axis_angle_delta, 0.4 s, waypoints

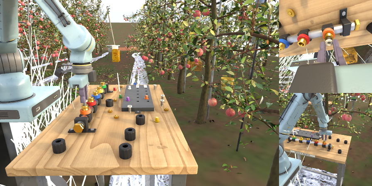R 450 -198 951, 0 0 -100, -1 -100 0, 18. Camera 638 -800 1155, 1 95 -30, 100 -1 0

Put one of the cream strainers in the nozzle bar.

position: 0.0 0.0 -0.9; gripper: 0.8
